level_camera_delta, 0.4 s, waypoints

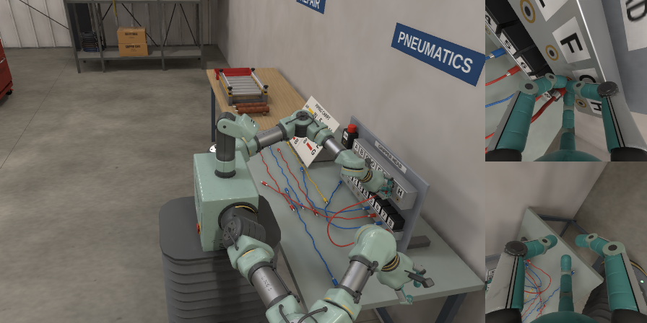R 470 785 658, 60 79 13, -77 61 -16, 32, tips 0 -24 146, 21 12 147, -20 12 147. L 615 855 1201, 77 60 22, 58 -80 17, 5, tips 0 7 140, 12 0 143, -13 -2 143. Base. Camera 1112, 2 52 85, 100 -4 0

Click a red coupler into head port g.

R499500500500500499499t500500501i500500500m500499500 L498500499500500501504t500502500i502498500m498498500 B499500500
